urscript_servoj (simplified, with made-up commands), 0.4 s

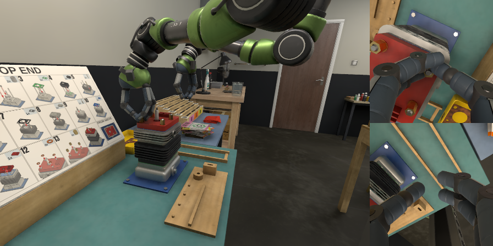R joints 14 9 96 39 -94 108, 539 -266 248, 0 0 -100, -43 -90 0, 15, tips 0 -16 145, 12 15 147, -12 15 146. L joints -30 27 65 -30 -78 -129, 578 -5 208, -19 9 -98, 92 38 -15, 0, tips 0 7 143, 12 5 140, -12 -12 146. Torso joints 844. Base. Camera 252 468 354, 35 -90 -27, -93 -37 4
right: servoj([0.2484, 0.1585, 1.6722, 0.6824, -1.6414, 1.8870])
right: rq_move(226)
right: set_thumb([0.000, -0.016, 0.145])
right: set_index([0.012, 0.015, 0.147])
right: set_middle([-0.012, 0.015, 0.146])
left: servoj([-0.5221, 0.4630, 1.1340, -0.5229, -1.3602, -2.2457])
left: rq_move(255)
left: set_thumb([0.000, 0.007, 0.143])
left: set_index([0.012, 0.005, 0.140])
left: set_middle([-0.012, -0.012, 0.146])
set_torso([0.844])
set_base([0.000, 0.000, 0.0000])

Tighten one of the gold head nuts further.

right: servoj([0.2495, 0.1569, 1.6740, 0.6836, -1.6419, 1.8863])
right: rq_move(225)
right: set_thumb([0.000, -0.016, 0.146])
left: servoj([-0.5195, 0.3549, 1.2973, -0.4669, -1.2153, -2.4079])
left: set_thumb([0.000, -0.025, 0.119])
left: set_index([0.012, 0.021, 0.130])
left: set_middle([-0.012, 0.022, 0.126])
set_base([0.000, 0.000, 0.0002])
